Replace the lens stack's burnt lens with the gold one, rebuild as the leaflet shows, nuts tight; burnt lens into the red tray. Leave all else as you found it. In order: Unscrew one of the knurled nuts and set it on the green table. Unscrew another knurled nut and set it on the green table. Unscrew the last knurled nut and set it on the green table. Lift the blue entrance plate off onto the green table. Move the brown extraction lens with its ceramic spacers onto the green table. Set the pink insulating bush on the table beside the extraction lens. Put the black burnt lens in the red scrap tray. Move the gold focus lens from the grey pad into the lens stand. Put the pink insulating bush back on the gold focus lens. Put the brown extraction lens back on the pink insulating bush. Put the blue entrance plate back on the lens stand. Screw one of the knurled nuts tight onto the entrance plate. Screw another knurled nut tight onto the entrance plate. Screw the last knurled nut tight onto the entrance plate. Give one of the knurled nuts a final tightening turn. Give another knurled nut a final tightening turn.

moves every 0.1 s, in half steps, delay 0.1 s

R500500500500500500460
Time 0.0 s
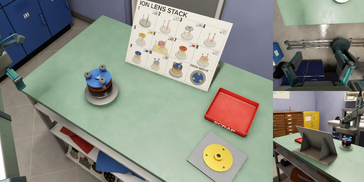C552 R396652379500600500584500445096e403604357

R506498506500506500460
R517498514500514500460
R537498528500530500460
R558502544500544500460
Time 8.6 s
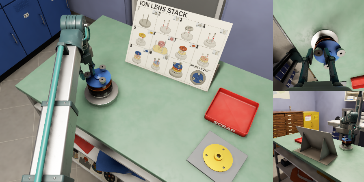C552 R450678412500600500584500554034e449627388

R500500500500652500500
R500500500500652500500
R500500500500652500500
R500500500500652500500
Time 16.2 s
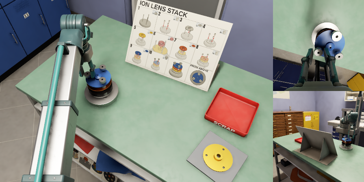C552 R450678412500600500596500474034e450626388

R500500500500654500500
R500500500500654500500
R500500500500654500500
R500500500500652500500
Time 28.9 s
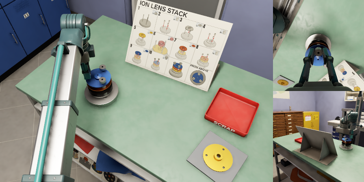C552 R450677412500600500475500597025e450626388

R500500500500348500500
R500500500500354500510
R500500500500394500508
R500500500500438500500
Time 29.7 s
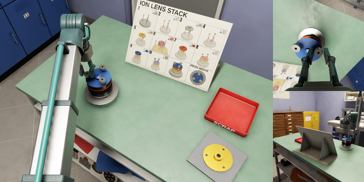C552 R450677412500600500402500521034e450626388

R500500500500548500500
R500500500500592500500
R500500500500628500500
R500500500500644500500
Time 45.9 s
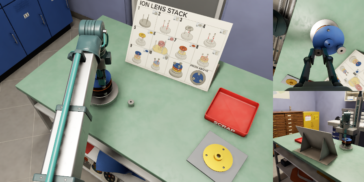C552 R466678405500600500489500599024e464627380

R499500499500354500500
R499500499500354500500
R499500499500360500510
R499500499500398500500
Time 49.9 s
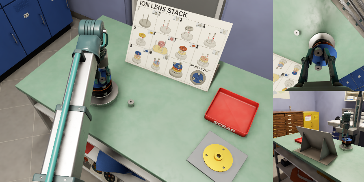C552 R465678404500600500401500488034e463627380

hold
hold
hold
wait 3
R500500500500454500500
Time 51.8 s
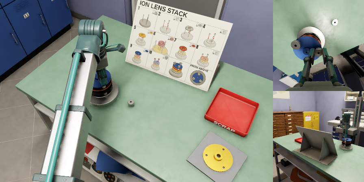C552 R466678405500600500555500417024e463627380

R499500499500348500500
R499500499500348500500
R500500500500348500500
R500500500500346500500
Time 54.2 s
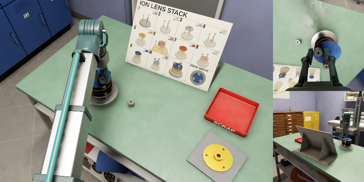C552 R465678405500600500406500535034e463626380

R500500500500644500500
R500500500500650500500
R500500500500652500500
R500500500500652500500
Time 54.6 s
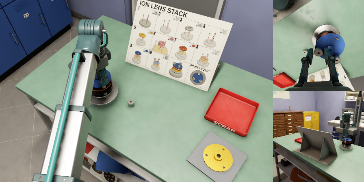C552 R465678405500600500454500589034e463626380

R500500500500652500500
R500500500500652500500
R500500500500654500500
R500500500500654500500
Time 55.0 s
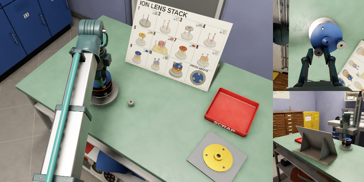C552 R465678405500600500534500594034e463626380

R500500500500654500500
R500500500500652500500
R500500500500652500500
R500500500500652500500
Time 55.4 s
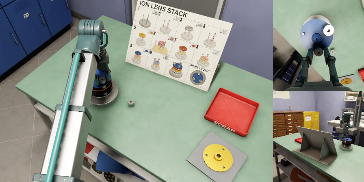C552 R465678405500600500593500537034e463626380

R500500500500652500500
R500500500500652500500
R500500500500652500500
R500500500500654500500
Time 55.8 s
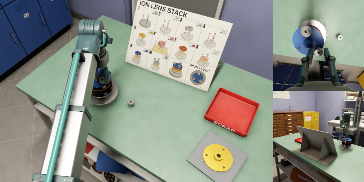C552 R465678405500600500590500456034e463626380

R500500500500654500500
R500500500500654500500
R500500500500652500500
R500500500500652500500
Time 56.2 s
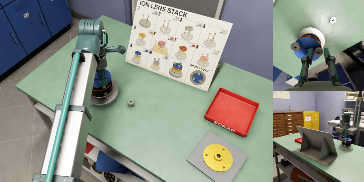C552 R465678404500600500527500404034e463626380

R500500500500652500500
R500500500500652500500
R500500500500652500500
R500500500500652500500
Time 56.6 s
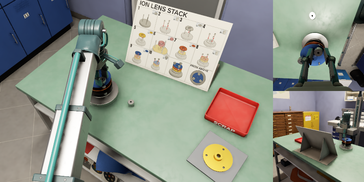C552 R465678405500600500447500415034e463626380

R500500500501646499500
R500500500501606499500
R500500500500562500500
hold
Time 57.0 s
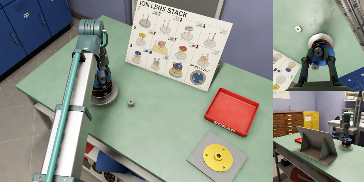C552 R465678405500600500403500477034e463626380

R500500500500508500487
hold
hold
hold
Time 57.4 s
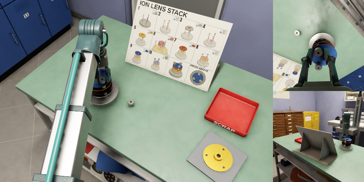C552 R465678404500600500401500488034e463626380

hold
hold
hold
R500500500500500500495
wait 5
R500500500500454500500
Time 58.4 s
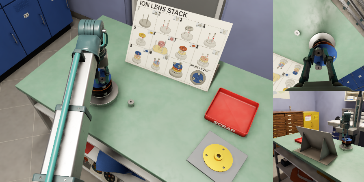C552 R466678404500600500401500488025e463626380

R500500500500406500500
R500500500500368500500
R500500500500354500500
R500500500500350500500
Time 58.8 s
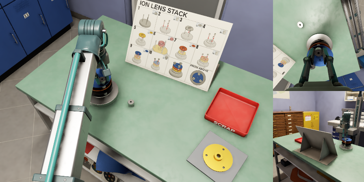C552 R466678405500600500417500444025e463626380

R500500500500348500500
R500500500500348500500
R500500500500348500500
R500500500500348500500
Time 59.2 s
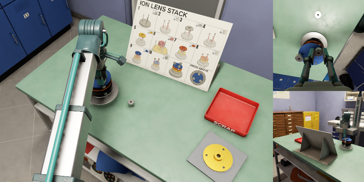C552 R466678405500600500486500401025e463626380

R500500500500346500500
R500500500500346500500
R500500500500346500500
R500500500500348500500
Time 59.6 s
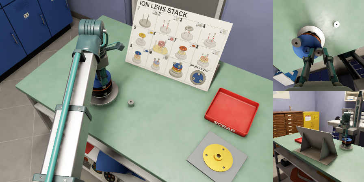C552 R466678405500600500564500423025e463626380

R500500500500348500500
R500500500500348500500
R500500500500346500500
R500500500500346500500
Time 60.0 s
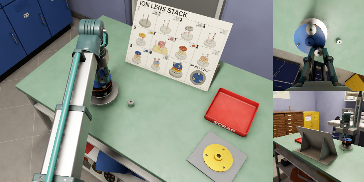C552 R466678405500600500600500496025e463626380

R500500500500346500500
R500500500500348500500
R500500500500348500500
R500500500500348500500
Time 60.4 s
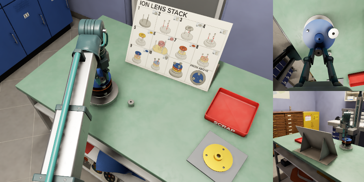C552 R465678405500600500570500572025e463626380

R500500500500348500500
R500500500500346500500
R500500500500346500500
R500500500500346500500
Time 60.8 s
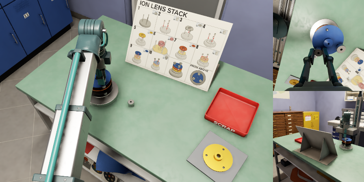C552 R465678405500600500494500600025e463626380

R500500500500348500500
R500500500500348500500
R500500500500356500510
R500500500500394500509
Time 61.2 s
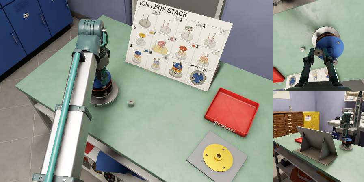C552 R465678405500600500422500562025e463626380

R500500500500438500500
hold
R500500500500500500500
R500500500500544500500
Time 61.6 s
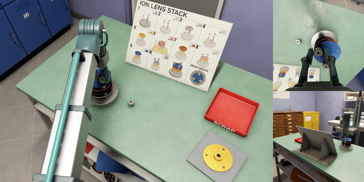C552 R465678405500600500405500530034e463626380

R500500500500592500500
R500500500500628500500
R500500500500644500500
R500500500500650500500
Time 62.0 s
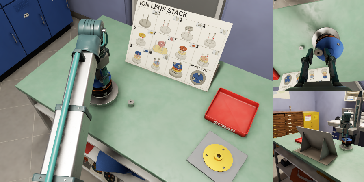C552 R465678405500600500429500570034e463626380

R500500500500652500500
R500500500500652500500
R500500500500652500500
R500500500500652500500
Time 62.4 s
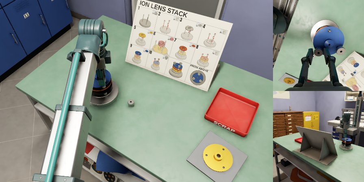C552 R465678405500600500504500600034e463626380

R500500500500654500500
R500500500500654500500
R500500500500654500500
R500500500500652500500
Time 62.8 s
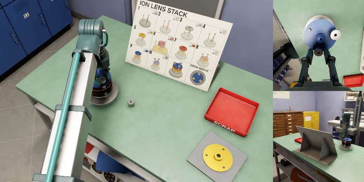C552 R465678405500600500577500564034e463626380

R500500500500652500500
R500500500500652500500
R500500500500652500500
R500500500500652500500
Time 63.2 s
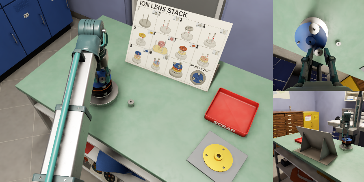C552 R465678405500600500599500486034e463626380

R500500500500652500500
R500500500500654500500
R500500500500654500500
R500500500500654500500
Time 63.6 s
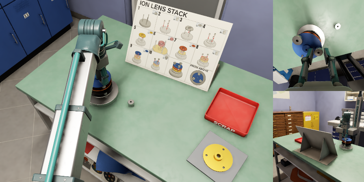C552 R465678405500600500556500417034e463626380

R500500500500652500500
R500500500500652500500
R500500500500652500500
R500500500500652500500
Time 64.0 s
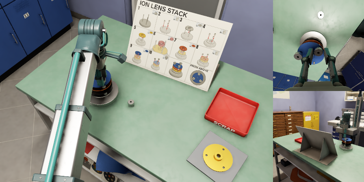C552 R465678405500600500475500403034e463626380

R500500500500652500500
R500500500500652500500
R500500500500646500500
R500500500500606500500
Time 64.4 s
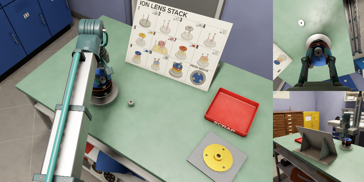C552 R465678405500600500412500453034e463626381

R500500500501562499500
hold
R500500500500508500487
hold
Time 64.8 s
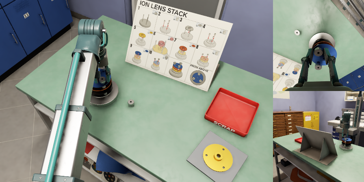C552 R465678405500600500401500488034e463626380

hold
hold
hold
hold
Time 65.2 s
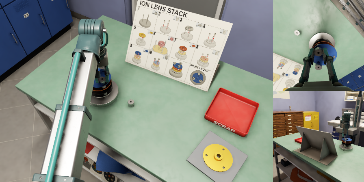C552 R466678405500600500401500488025e463626380

R500500500500500500495
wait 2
R500500500500454500500
R500500500500406500500
R500500500500368500500
R500500500500354500500
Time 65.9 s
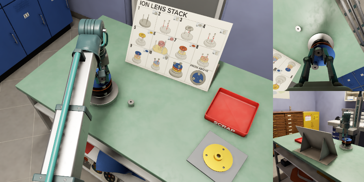C552 R466678405500600500408500461025e463626380

R500500500500350500500
R500500500500348500500
R500500500500348500500
R500500500500348500500
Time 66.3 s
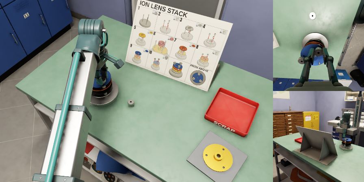C552 R466677405500600500465500406025e463626380

R500500500500346500500
R500500500500346500500
R500500500500346500500
R500500500500348500500
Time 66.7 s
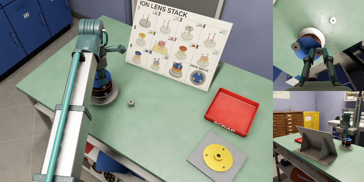C552 R466677405500600500547500412025e463626380

R500500500500348500500
R500500500500348500500
R500500500500346500500
R500500500500346500500
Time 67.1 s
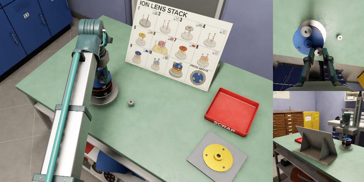C552 R466677405500600500597500475025e463626380

R500500500500346500500
R500500500500348500500
R500500500500348500500
R500500500500348500500
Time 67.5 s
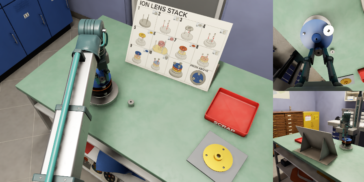C552 R466677405500600500583500556025e463626380

R500500500500348500500
R500500500500348500500
R500500500500346500500
R500500500500346500500
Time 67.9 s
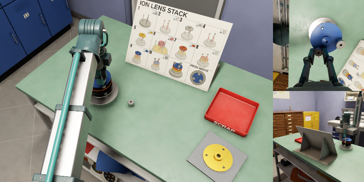C552 R466677405500600500515500599025e463626380

R500500500500346500500
R500500500500348500500
R500500500500348500500
R500500500500356500510
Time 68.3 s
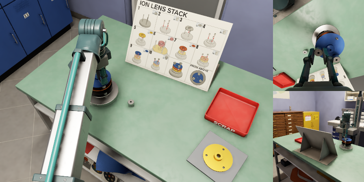C552 R466677405500600500436500577025e463626380

R500500500500394500508
R500500500500438500500
hold
hold
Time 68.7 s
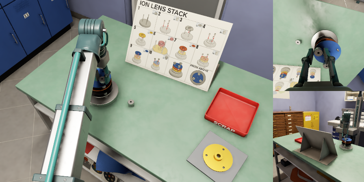C552 R466677405500600500405500532034e463626380

hold
R500500500500508500500
R500500500500546500500
R500500500500592500500
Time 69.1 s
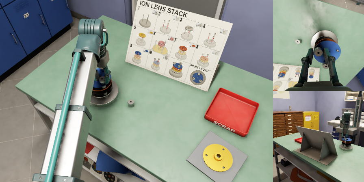C552 R466677405500600500405500532034e463626380

R500500500500628500500
R500500500500644500500
R500500500500650500500
R500500500500652500500
